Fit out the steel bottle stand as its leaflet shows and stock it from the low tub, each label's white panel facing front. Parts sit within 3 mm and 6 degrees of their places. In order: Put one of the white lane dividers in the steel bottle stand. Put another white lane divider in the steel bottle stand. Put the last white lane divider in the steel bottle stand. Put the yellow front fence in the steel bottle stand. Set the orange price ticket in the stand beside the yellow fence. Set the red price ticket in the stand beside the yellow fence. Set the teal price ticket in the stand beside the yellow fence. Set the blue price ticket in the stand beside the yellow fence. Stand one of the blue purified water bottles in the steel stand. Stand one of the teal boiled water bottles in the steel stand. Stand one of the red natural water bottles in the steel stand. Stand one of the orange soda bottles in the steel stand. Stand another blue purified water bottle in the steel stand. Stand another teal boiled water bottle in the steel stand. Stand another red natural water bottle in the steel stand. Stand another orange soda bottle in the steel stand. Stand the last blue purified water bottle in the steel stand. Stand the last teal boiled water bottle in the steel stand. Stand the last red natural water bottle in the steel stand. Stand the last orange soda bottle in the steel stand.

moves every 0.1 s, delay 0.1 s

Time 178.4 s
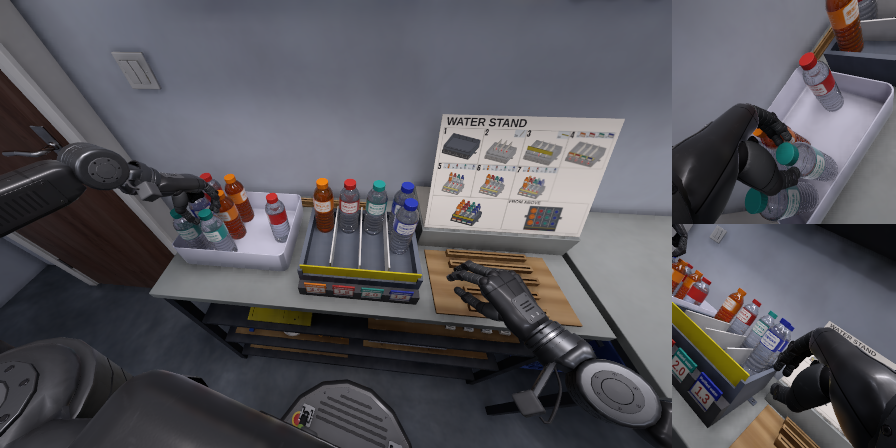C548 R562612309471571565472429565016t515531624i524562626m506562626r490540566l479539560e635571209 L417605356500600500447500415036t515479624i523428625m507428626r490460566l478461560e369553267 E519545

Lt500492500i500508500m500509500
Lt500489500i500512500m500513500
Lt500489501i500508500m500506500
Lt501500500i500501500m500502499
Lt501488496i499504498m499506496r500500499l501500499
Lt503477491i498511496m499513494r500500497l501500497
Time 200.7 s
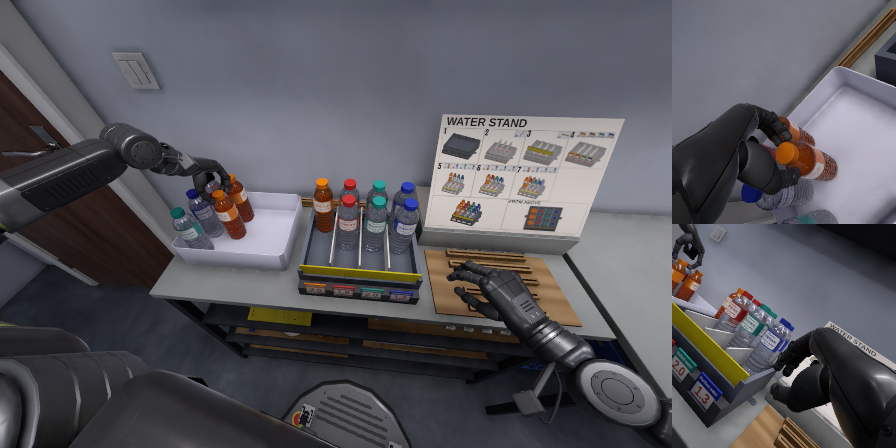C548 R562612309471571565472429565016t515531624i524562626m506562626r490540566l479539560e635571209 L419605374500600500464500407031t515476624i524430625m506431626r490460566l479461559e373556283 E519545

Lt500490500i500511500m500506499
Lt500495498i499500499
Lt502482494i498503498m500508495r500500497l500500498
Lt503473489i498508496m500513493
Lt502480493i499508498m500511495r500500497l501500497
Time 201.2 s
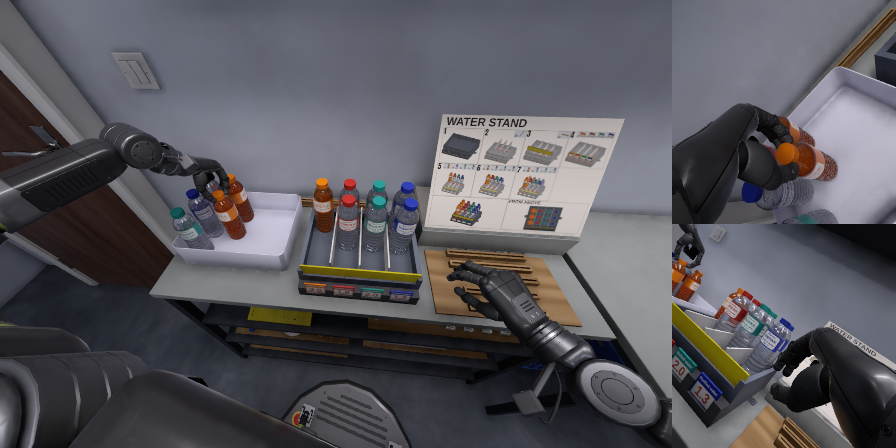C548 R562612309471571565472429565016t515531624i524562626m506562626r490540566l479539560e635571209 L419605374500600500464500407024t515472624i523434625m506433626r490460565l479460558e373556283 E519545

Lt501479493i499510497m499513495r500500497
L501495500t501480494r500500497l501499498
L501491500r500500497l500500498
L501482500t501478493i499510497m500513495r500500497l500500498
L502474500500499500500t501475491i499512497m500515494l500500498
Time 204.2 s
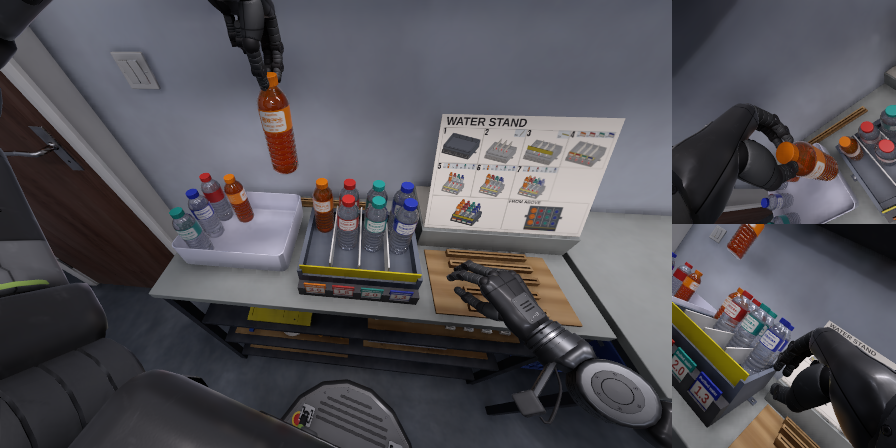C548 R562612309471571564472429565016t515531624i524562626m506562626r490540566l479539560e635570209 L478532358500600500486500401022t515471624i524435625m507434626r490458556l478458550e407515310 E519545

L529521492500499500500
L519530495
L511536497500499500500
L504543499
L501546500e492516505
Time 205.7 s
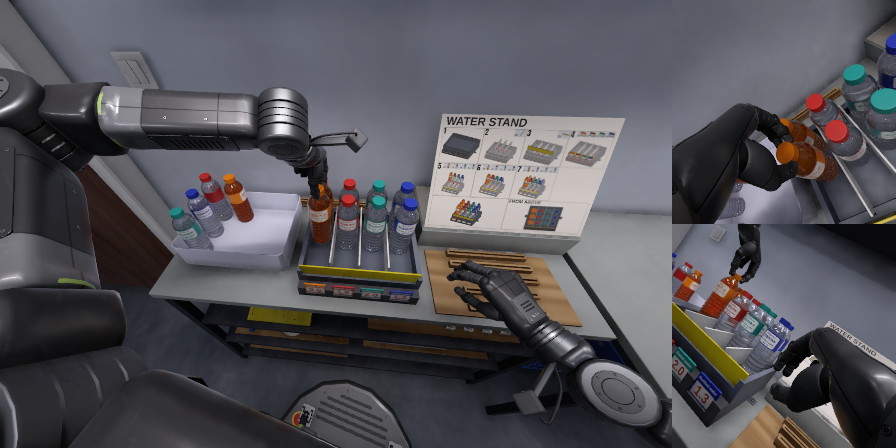C548 R562612309471571565472429565016t515531624i524562626m506562626r490540566l479539560e635570208 L490589356500600500488500401022t515471624i524435625m507434626r490458556l478458550e408534320 E519545

L500503499
hold
hold
hold
hold
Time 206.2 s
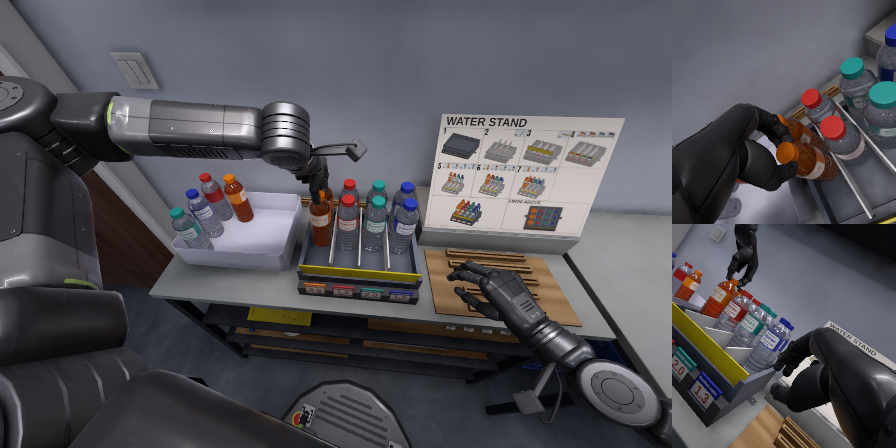C548 R562612309471571564472429565016t515531624i524562626m506562626r490540566l479539560e635570209 L490591356500600500488500401022t515471624i524435625m507434626r490458556l478458550e408535320 E519545

hold
L498497499
hold
hold
hold
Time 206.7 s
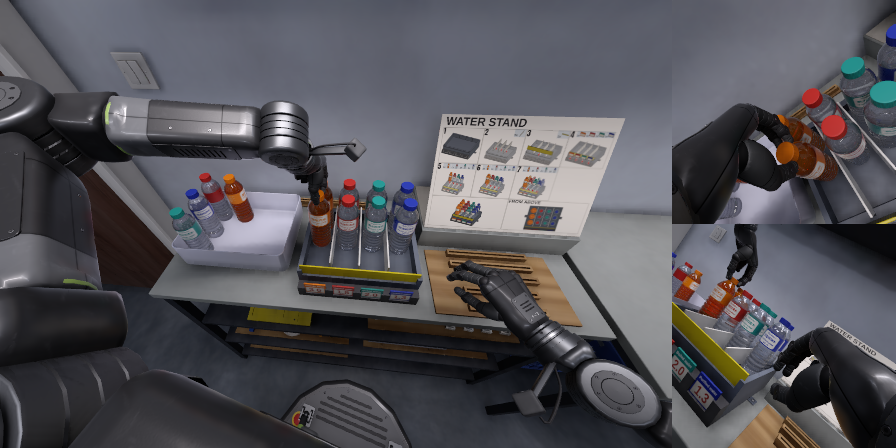C548 R562612309471571564472429565016t515531624i524562626m506562626r490540566l479539560e635570209 L489591356500600500488500401022t515471624i524435625m507434626r490458556l478458550e408534320 E519545

L500500500500502500500
L500501501500504500500
L499501501500505500500
L499501501500505500500
L500501500
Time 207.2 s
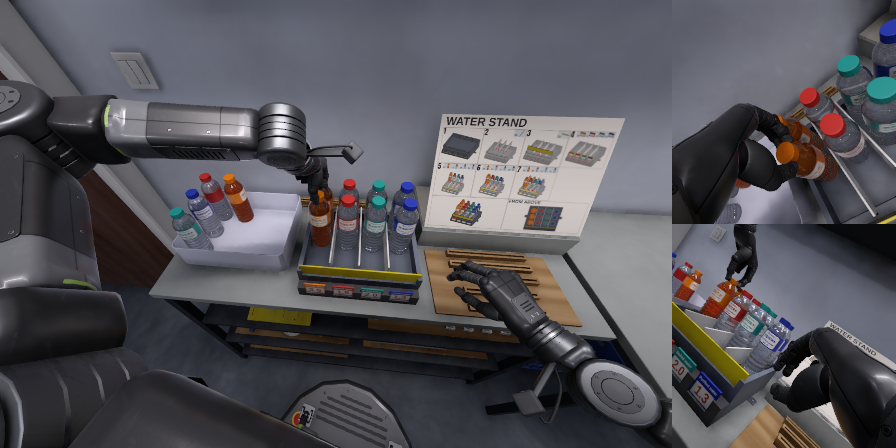C548 R562612309471571564472429565016t515531624i524562626m506562626r490540566l479539560e635570209 L489592356499600500482500402022t515471624i524435625m507434626r490458556l478458550e406536319 E519545

L500501499
L500501499
L500503499t501478492i498510497m499514494r500499500
L500502498t500492498i499503499m500505498
L499500497t500501500i500499500m500499500r500501500
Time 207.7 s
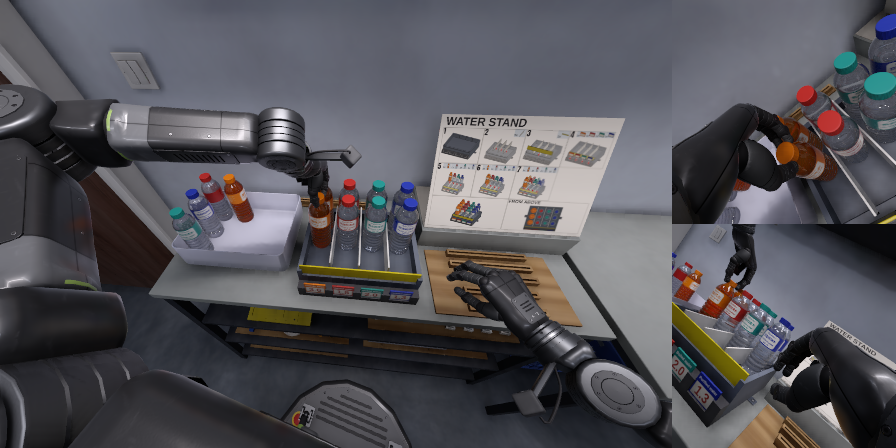C548 R562612309471571564472429565016t515531624i524562626m506562626r490540566l479539560e635570209 L489594356500600500481500402024t515472624i524434625m506434626r490457556l478458550e406536320 E519545

Lt500501500r500501500
Lt500501500i500498500m500498500
Lt500502500i500498500m500498500
Lt500504500i500496500m500496500
Lt500503500m500496500
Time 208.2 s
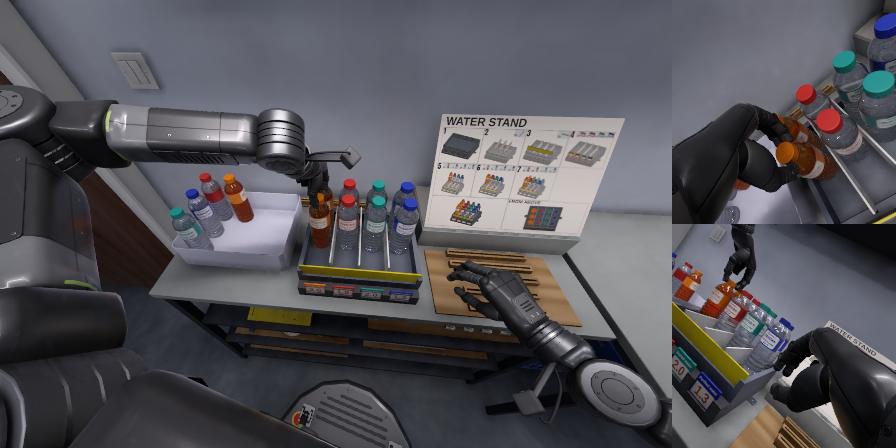C548 R562612309471571564472429565016t515531624i524562626m506562626r490540566l479539560e635570209 L489594355499600500481500402030t515475624i524431625m506430626r490458556l478458550e406536319 E519545

Li500499500
Lt500501500m500500499r500501504l500501501
Ll501502505
Ll500501504
Lm500501500r500501505l501502506
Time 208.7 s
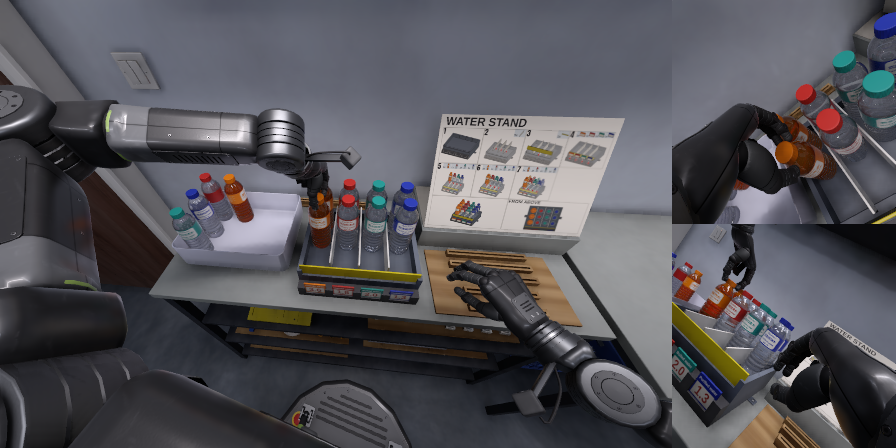C548 R562612309471571564472429565016t515531624i524562626m506562626r490540566l479539560e635570209 L489594355499600500481500402033t515477624i524430625m506428625r491459560l478460554e406536319 E519545

hold
Lr500500504l501501504
Lr500500502
Lr500500502
L499499501l500500501
Lt500495500i500505500m500505500
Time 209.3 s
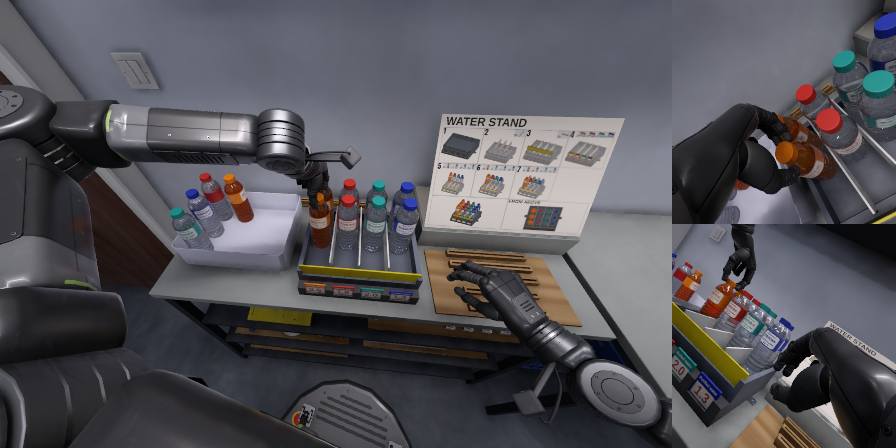C548 R562612309471571565472429565016t515531624i524562626m506562626r490540566l479539560e635570209 L489594356499600500481500402033t515477624i524430625m506429625r491460565l479461559e406536319 E519545

L499499501t500489500i500510500m500511500
Lt500496500i499501500m500501500
Lt501488497i499504499m500504498r499499498l500500498
Lt502476492i498508497m499509495r500500497
Lt503472489i498514496m499514494l501500497
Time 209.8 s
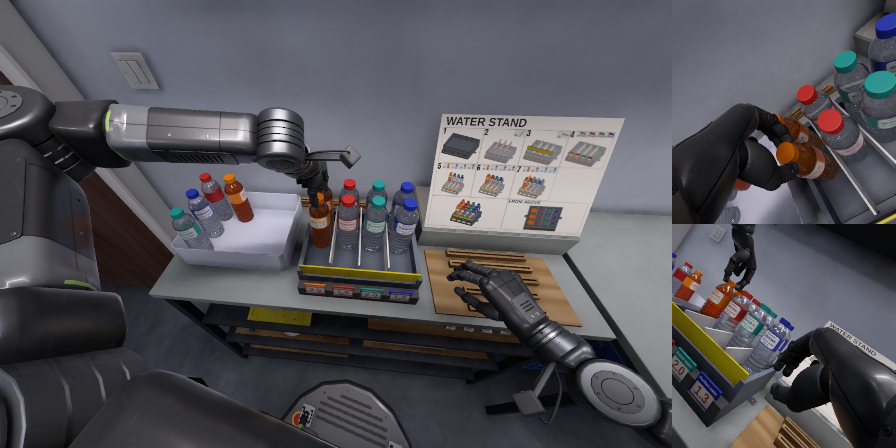C548 R562612309471571564472429565016t515531624i524562626m506562626r490540566l479539560e635570209 L489594356499600500481500402023t516471624i524433625m506433625r490460564l479461558e406537319 E519545

L500498500i498514495r500500497
L500496500t502472489i498517495m500516494r500500497l501499497
L500494500
L500493500i498516495r500500497l500500498
Ll500500498
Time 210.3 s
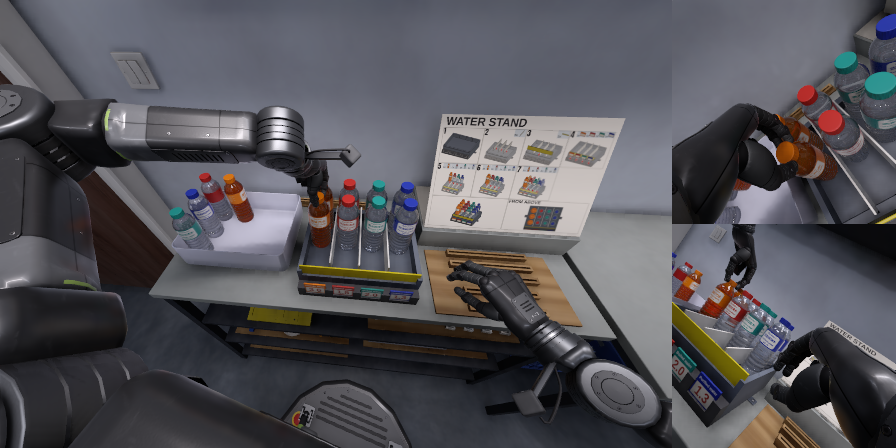C548 R562612308471571564472429565016t515531624i524562626m506562626r490540566l479539560e635570208 L489592356499600500481499402022t515471624i525434625m507433625r491460560l479460554e406536319 E519545

hold
Lr500499498l500499498
L501496500
hold
Lt503472489r499499499l500499499
hold
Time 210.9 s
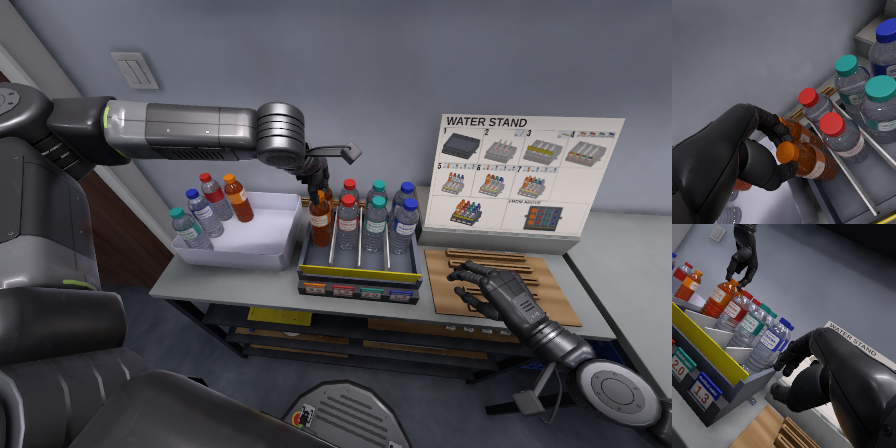C548 R562612309471571564472429565016t515531624i524562626m506562626r490540566l479539560e635570209 L489592356499600500481500402022t515471624i525434625m507433625r490459557l479459552e406536319 E519545

hold
L499500499500501499500r500499499
L499501499
L499501499
L499500499
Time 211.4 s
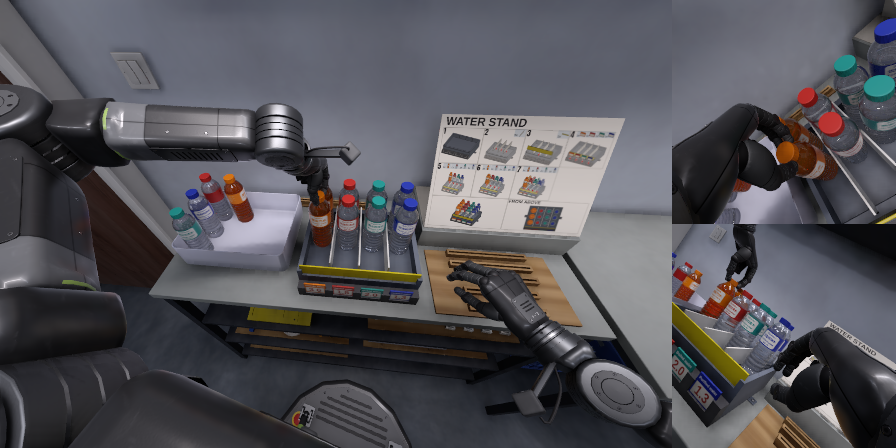C548 R562612309471571564472429565016t515531624i524562626m506562626r490540566l479539560e635570209 L489593356500600500480500402022t515471624i525434625m507433625r490458556l478458551e406536319 E519545

L499501499
L499503499t502478493i498511497m499512496r500499500
L499502498t501492498i499504499m500504499
L499500497t500501500i500499500m500499500r500501500
Lt500501500i500499500m500499500r500501500
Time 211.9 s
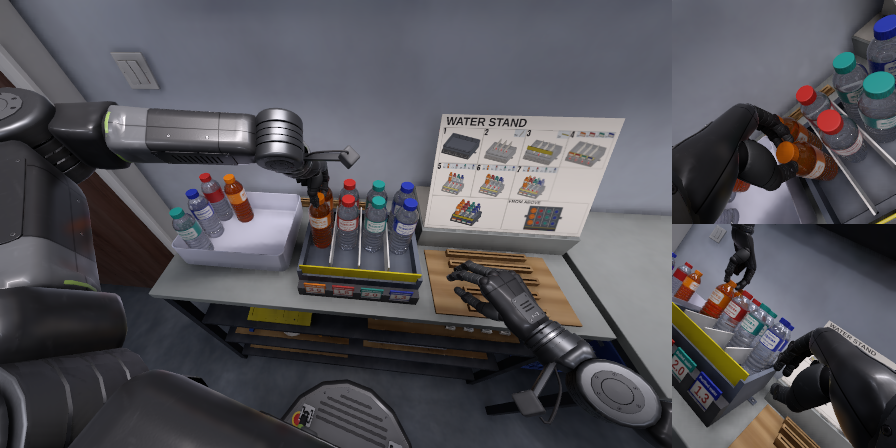C548 R562612309471571565472429565016t515531624i524562626m506562626r490540566l479539560e635570209 L489594356500600500480500402024t516472624i525434625m507433625r490457556l478458551e405537319 E519545

Lt500501500i500498500m500498500
Lt500502500i500498500m500498500
Lt500504500i500496500m500496500
Lt500503500
Lm500499500
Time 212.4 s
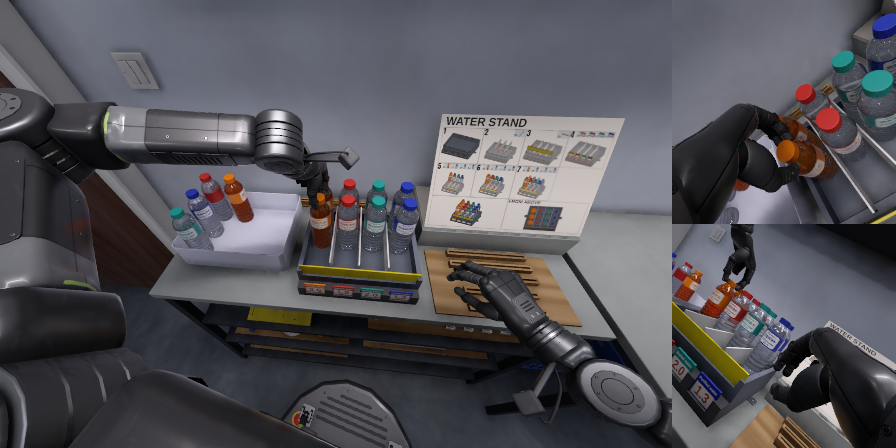C548 R562612309471571564472429565016t515531624i524562626m506562626r490540566l479539560e635570209 L489594355500600500480500402033t515476624i525428626m507428626r490458556l478458551e405537319 E519545

Lt500501500i499500500m500501500r500501502l500501501
Li499501500r500501504l501503503
Ll500502505
Lr500501506
Ll500500502
Lr500500503l501500502
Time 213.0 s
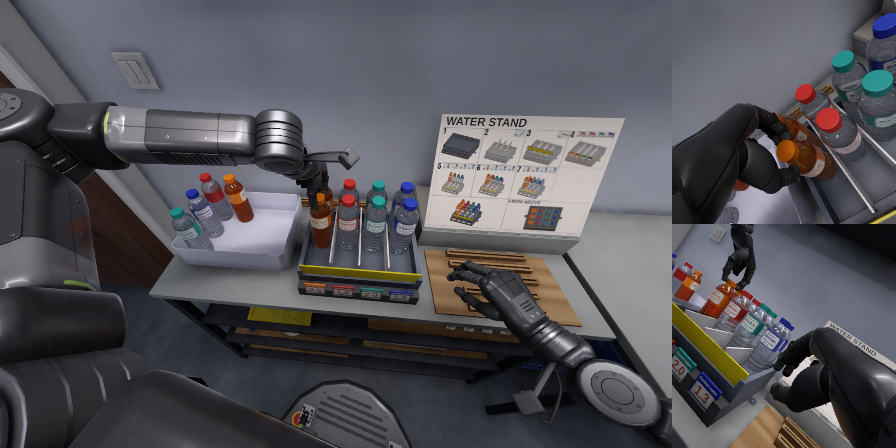C548 R562612309471571564472429565016t515531624i524562626m506562626r490540566l479539560e635570209 L489594355500600500480500402033t515477624i524429626m507429625r490460562l478461556e405537319 E519545

Lr500500502
L499493500
L498481500l500500501e499490496
L487477503t500501500e490491490
L470484506500499501500
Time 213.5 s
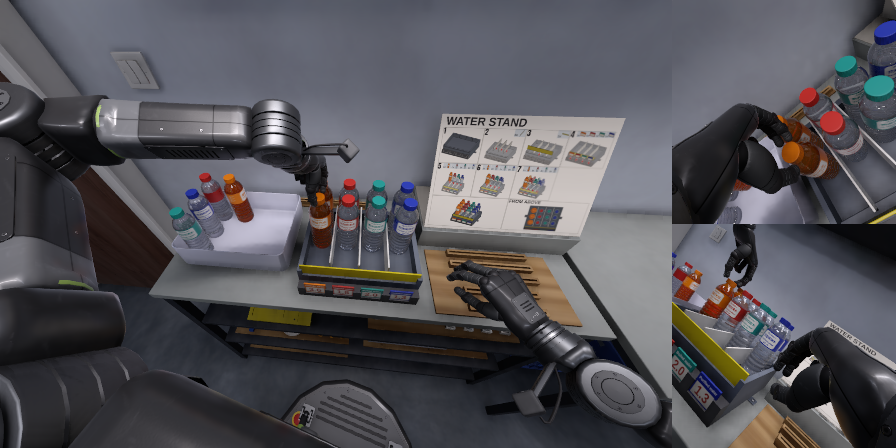C548 R562612309471571565472429565016t515531624i524562626m506562626r490540566l479539560e635570209 L486588356500600500480500402033t515477624i524429626m507429625r490460565l479461558e404535317 E519545

L453494510500497500500m499500500l500500501
L445503512500497500500r500500501
L443506513500497500500i500499500
L444508513500498500500l500500501
L444507513500497500500t500501500m500499500
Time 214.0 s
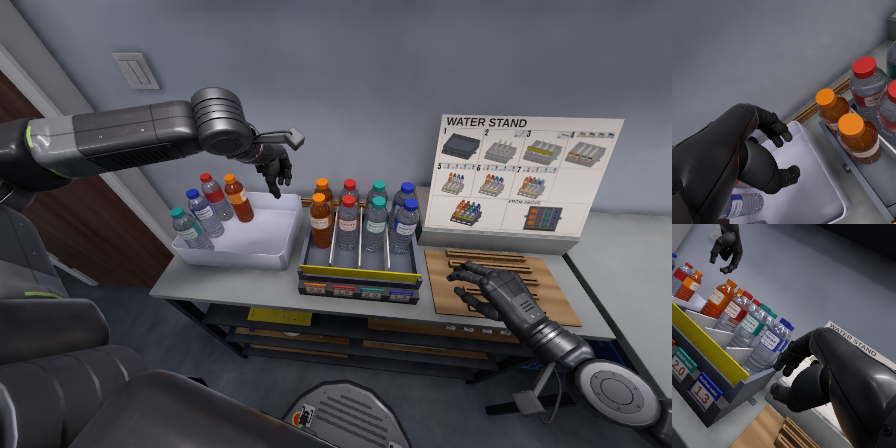C548 R562612309471571565472429565016t515531624i524562626m506562626r490540566l479539560e635570209 L462589362500600500484500401034t515477624i524429626m506429625r490460566l479461559e386544303 E519545

L444508513500497500500
L444507513500497501500
L443508513500497501500
L443507513500497500500
L444507513500497500500
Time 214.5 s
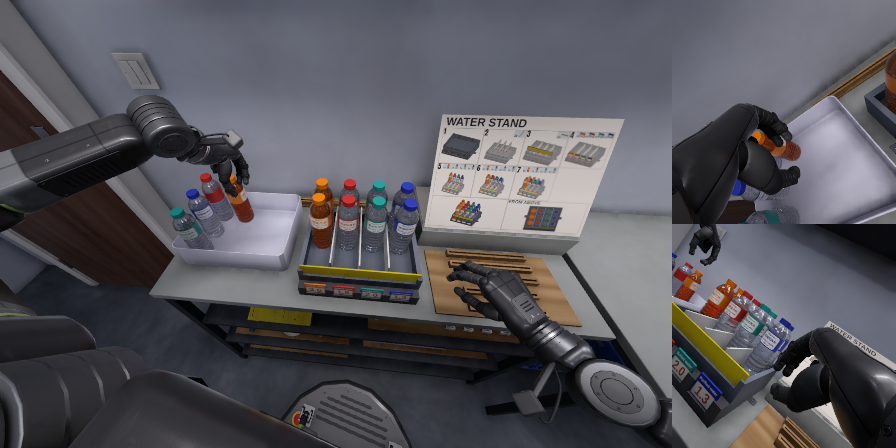C548 R562612309471571565472429565016t515531624i524562626m506562626r490540566l479539560e635570209 L433593369500600499489499401035t515478624i524428626m506428626r490460566l478461560e376553288 E519545

L446507513501497500500
L448507512
L453506511500498501500t500501500i500499500m500499500
L459505510500498501500
L467504509500498500500
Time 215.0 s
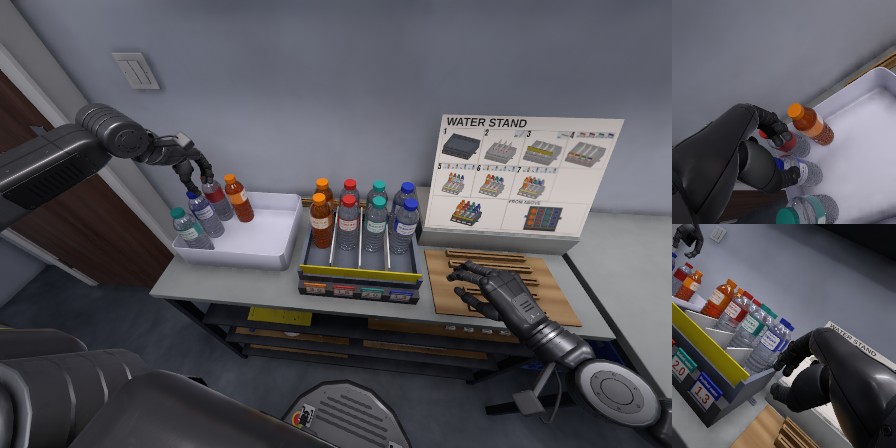C548 R563612309471571565472429565016t515531624i524562626m506562626r490540566l479539560e635570209 L408597375500600499493499400037t515479624i524428626m506427626r490460566l478461560e372556280 E519545

L473503507
L482502504
L492500502
L499499501
hold
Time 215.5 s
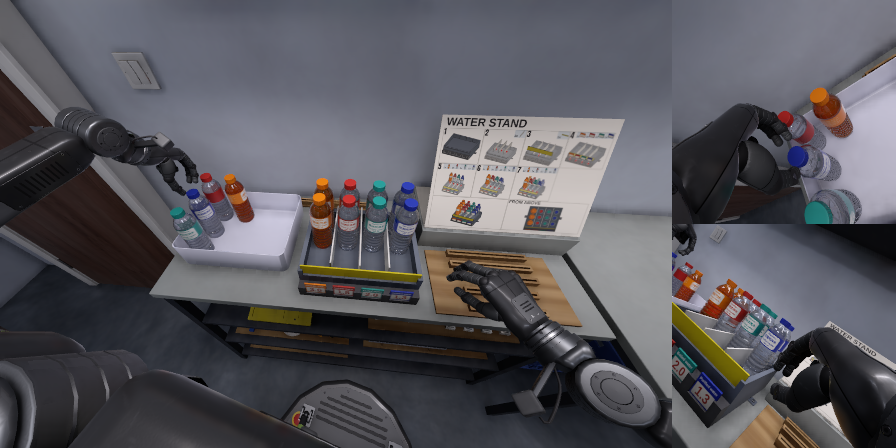C548 R563612309471571565472429565016t515531624i524562626m506562626r490540566l479539560e635570209 L400598377500600500494500400037t515479624i524427626m506427626r490460566l478461560e372557279 E519545

hold
hold
hold
L503499500
hold
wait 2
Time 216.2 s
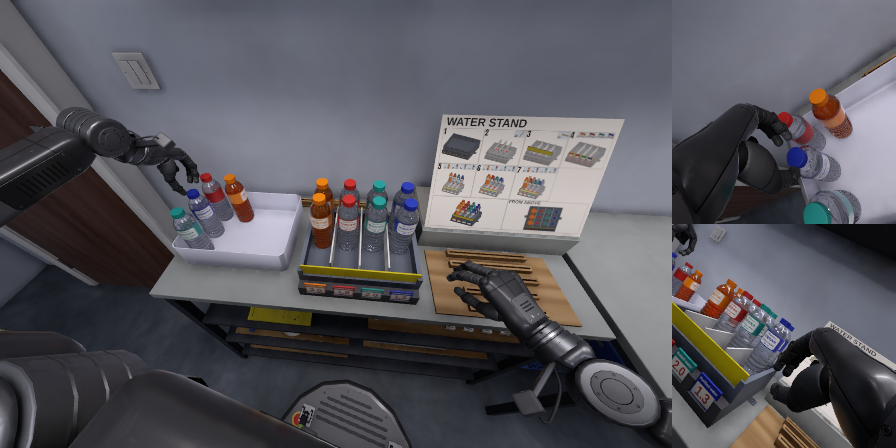C548 R562612309471571565472429565016t515531624i524562626m506562626r490540566l479539560e635570209 L400598377500600500494500400037t515479624i524427626m506427626r490460566l478461560e372557279 E519545

L501508500
L501516500
L500518499
L501514500
L501508500
hold
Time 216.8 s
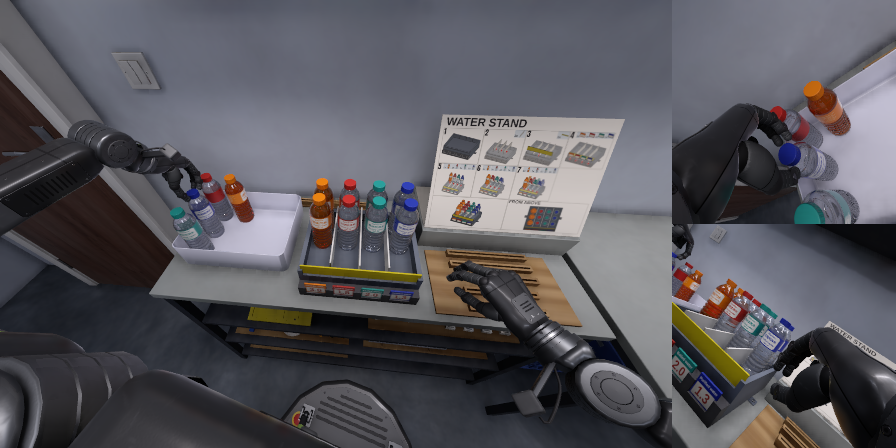C548 R563612309471571565471429565016t515531624i524562626m506562626r490540566l479539560e635570209 L400605377500600499494499400037t515479624i524427626m506427626r490460566l478461560e372557279 E519545

hold
Lt500497500i500504500m500503500
Lt500492500i500509500m500509500
Lt500488500i500513500m500513500
Lt500489500i500506500m500508500
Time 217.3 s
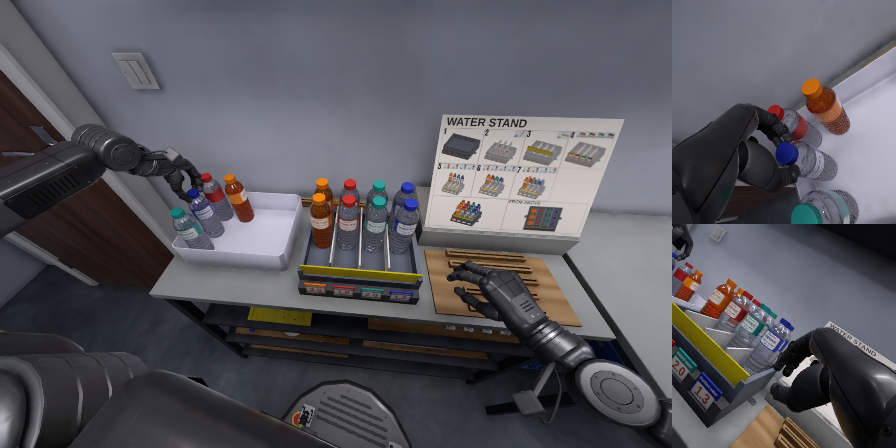C548 R563612309471571565472429565016t515531624i524562626m506562626r490540566l479539560e635570209 L400605377500600500494500400025t515474625i524434626m506434626r490460566l478461560e372557279 E519545

Lt500496499i499503499m500503499
Lt502483495i498507497m500507496r500499498l501500498
Lt503473489i497514495m500513493r500500497
Lt503469488i498516495m499515493l501500497
L501498500t503469488i497518494m499517493r500500497l501500497
L501495500r500500497
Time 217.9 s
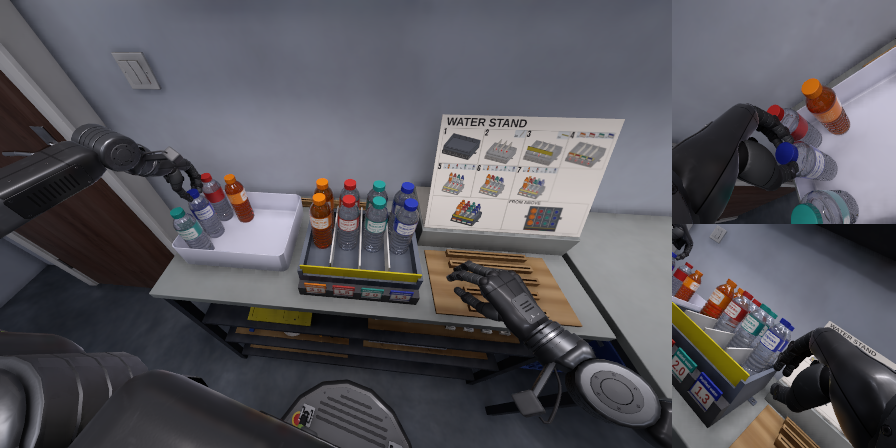C548 R563612309471571565472429565016t515531624i524562626m506562626r490540566l479539560e635570209 L400605377500600500494500400022t515472624i524436626m505434626r491460563l479461557e372557279 E519545

L501491500i497517494l500500498
L501482500501502501500r499500497l500500498
L501473500501503501500
L502462500500504500500r500499497l500499498
L502454500500504500500
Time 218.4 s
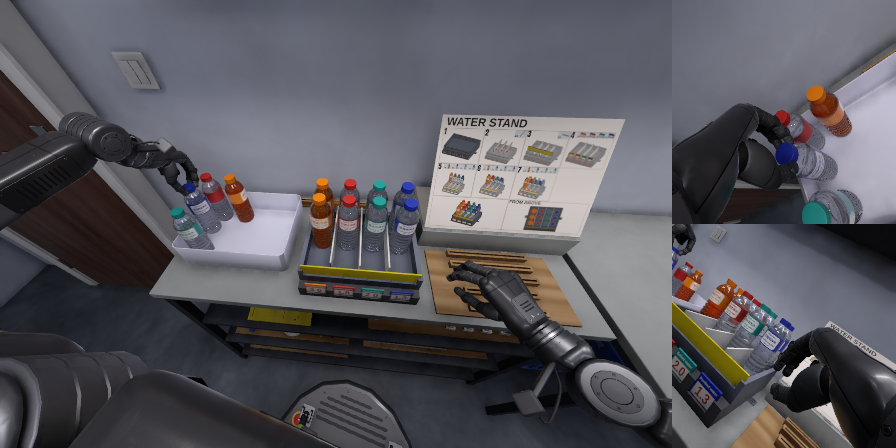C548 R563612309471571565471429565016t515531624i524562626m506562626r490540566l479539560e635570209 L400596376500600500491500400022t515472624i524436626m505435626r490460559l479461554e372556279 E519545

L504450499500505500500
L507450497500506500500r499499498l500499499
L514455493500507500500
L522461489500507500500
L530471484499507500500r500498499l500499499
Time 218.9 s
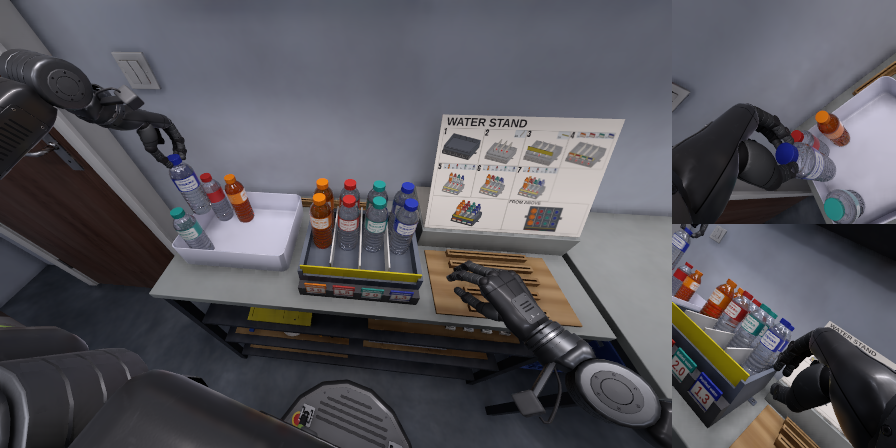C548 R563612309471571564472429565016t515531624i524562626m506562626r490540566l479539560e635570209 L405574374500600500481500402022t515472624i524436626m505435626r490459557l478459552e373554282 E519545

L537479481500507500500
L544489477500507500500
L550494474500506500500
L552497472499506500500
L553498472499507500500
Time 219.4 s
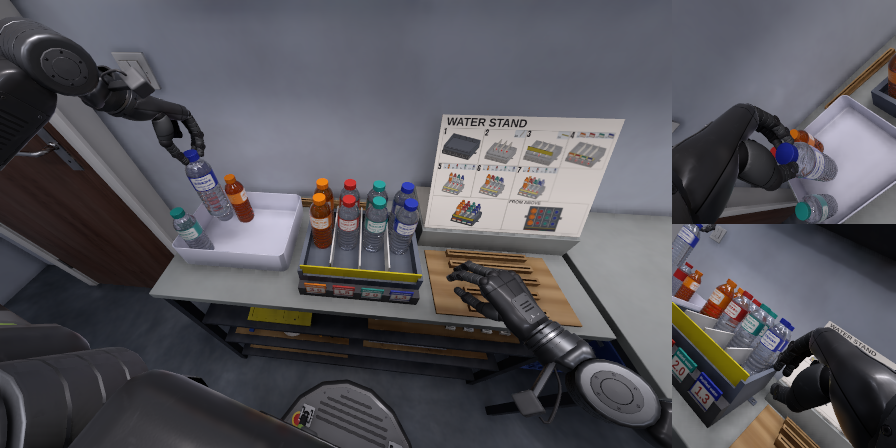C548 R563612309471571564472429565016t515531624i524562626m506562626r490540566l479539560e635570209 L429569361500600500468500405022t515472624i524436626m505435626r490457556l478458551e374553284 E519545

L553499472499507500500
L553499473500507500500
L552498473500506500500e509488515
L553498473500507500500e511485518
L553498475500507500500e514482522
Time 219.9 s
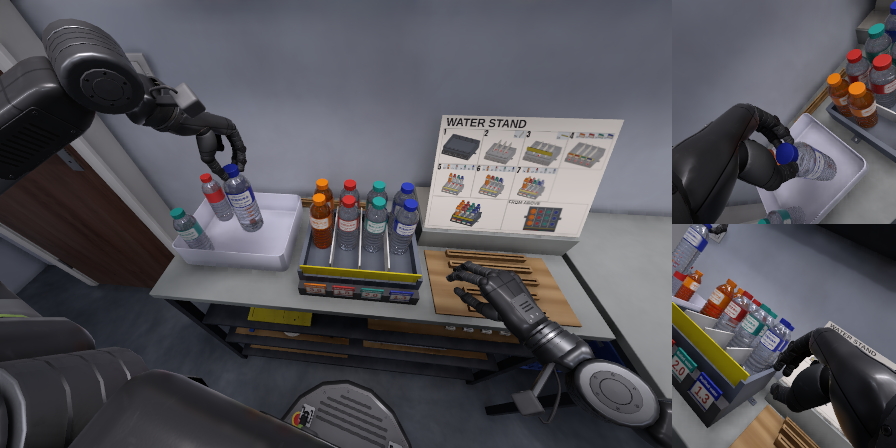C548 R563612309471571565472429565016t515531624i524562626m506562626r490540566l479539560e635570209 L455569347499600501457500410022t515472624i524436626m505435626r490457556l478458551e378548291 E519545

L553499477499507500500
L555498481499506499500
L556499485500506499500
L557500489500507499500
L557499491500507500500e540479535
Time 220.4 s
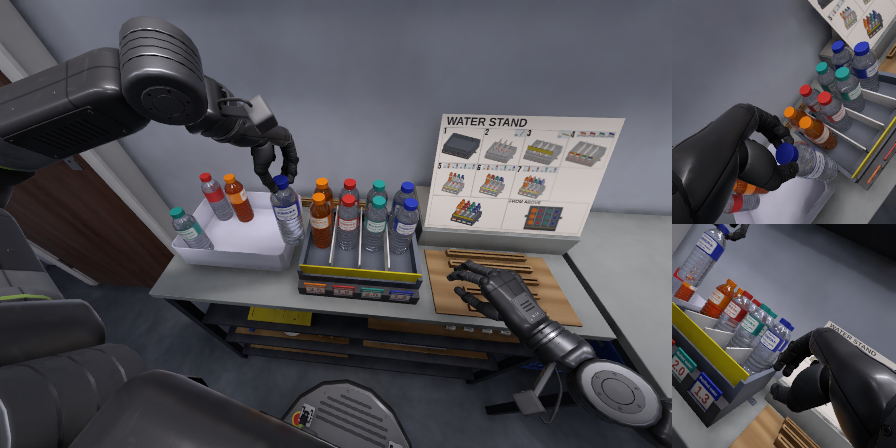C548 R562612309471571565472429565016t515531624i524562626m506562626r490540566l479539560e635570209 L480569339500600500448500414022t515472624i524436626m505435626r490457556l478458551e391538307 E519545

L557499494500507500500e544478532
L558499495500506500500t502469488e548479530
L558500495500506499500e551483527
L558499495500507499500e551487524
L558499496500507499500e553489520
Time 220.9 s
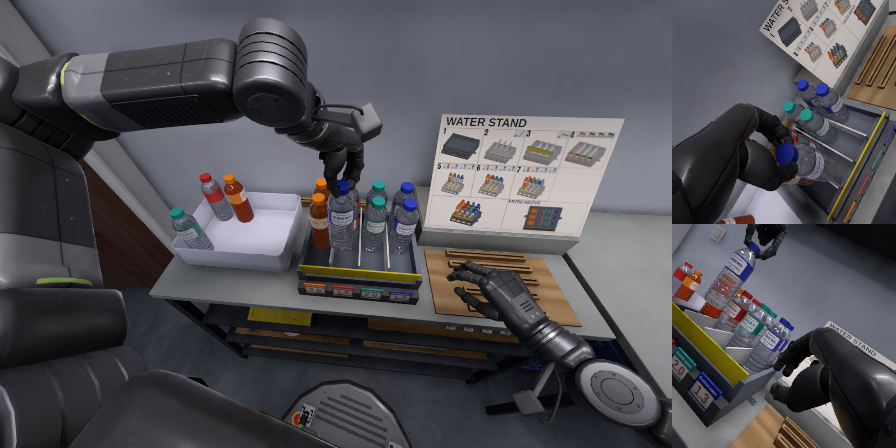C548 R562612309471571565472429565016t515531624i524562626m506562626r490540566l479539560e635570209 L509570336499600500439499421022t514472624i524436626m505435626r490457556l478458551e415529322 E519545

L557500496500507500500e553491517
L553502496501506499500e550495513
L548505496501505499500e545498510
L538510497500504499500e536502507
L530514498500504499500
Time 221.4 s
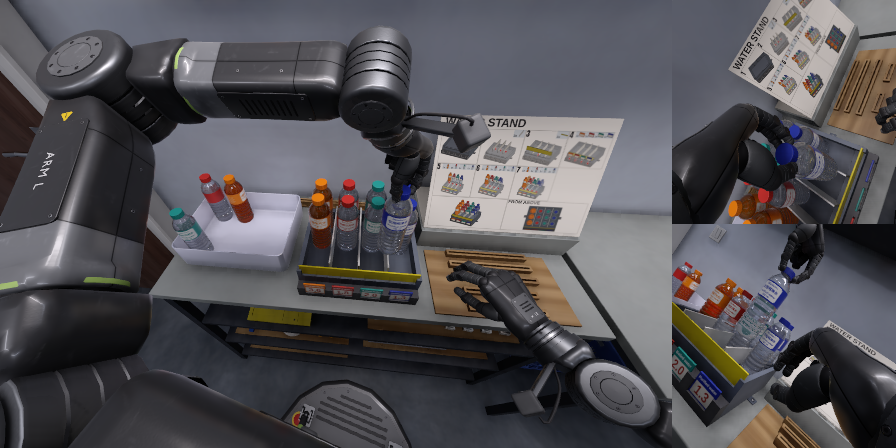C548 R562612309471571564472429565016t515531624i524562626m506562626r490540566l479539560e634570209 L537574334499600500431499428022t514472624i524436626m505435626r490457556l478458551e439527328 E519545

L520521500
L512525501
L505527501500501500500
L501526500
L499521500
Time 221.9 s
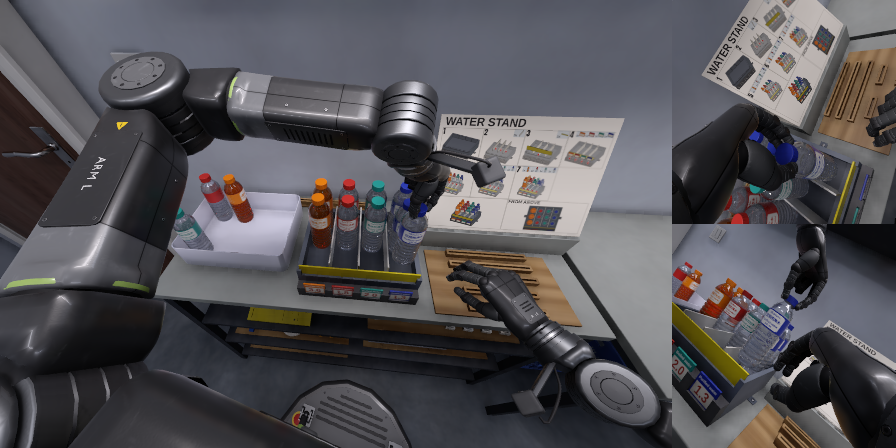C548 R562612309471571564472429565016t515531624i524562626m506562626r490540566l479539560e634570209 L542586334499600499429499430022t514472624i524436626m505435626r490457556l478458551e446533331 E519545

L499516500
L498510500
L498506500
hold
L499499500e501496499
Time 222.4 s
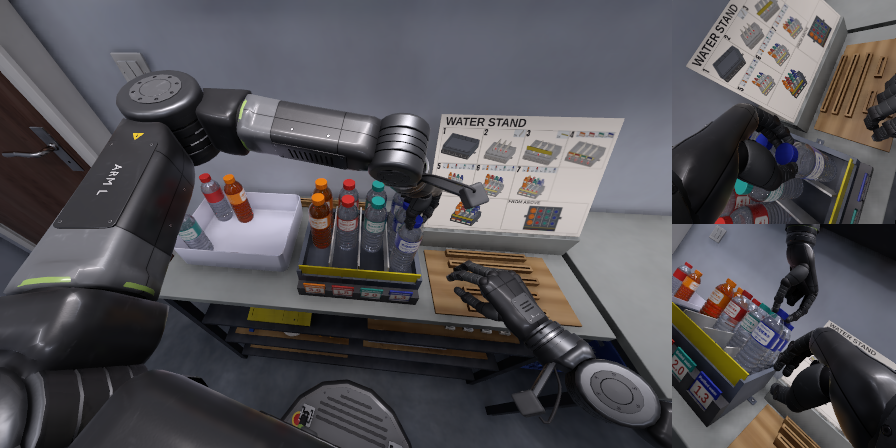C548 R562612309471571564472429565016t515531624i524562626m506562626r490540566l479539560e634570209 L542592335499600499429499430022t514472624i524436626m505435626r490457556l478458551e446537332 E519545

hold
hold
hold
hold
hold
